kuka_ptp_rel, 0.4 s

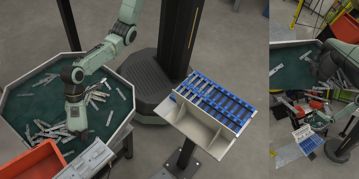R joints -30 27 78 23 -72 -37, 599 407 38, 2 3 -100, 41 91 4, 0, tips 22 43 129, 25 65 130, 8 54 76, -13 51 67. Torso joints 452. Base. Camera 620 923 1010, -26 -52 -81, -89 45 -1

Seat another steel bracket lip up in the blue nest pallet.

PTP_REL {A1 0.31, A2 -5.81, A3 4.53, A4 0.32, A5 1.02, A6 -0.80}
